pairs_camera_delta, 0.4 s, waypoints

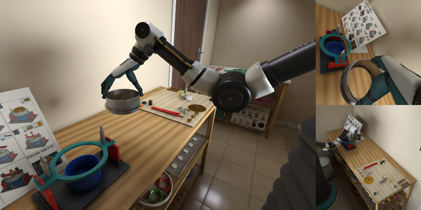R -131 -36 567, -2 91 42, -98 6 -18, 96, tips 15 -21 119, 21 114 120, 4 112 123, -12 107 122, -28 103 103. Base. Camera 425, 2 -91 -41

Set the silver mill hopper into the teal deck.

position x=+4 y=-1 z=+8 rotation rx=-0.5 ry=+0.3 rz=+0.4 thumb thumb_x=-3 thumb_y=+19 thumb_z=+4 index index_x=-2 index_y=-20 index_z=+6 middle middle_x=+1 middle_y=-11 middle_z=+2 ring ring_x=+1 ring_y=-6 ring_z=+2 little little_x=+0 little_y=+1 little_z=+0 | base forward=+0 left=+29 turn_left=+1.9
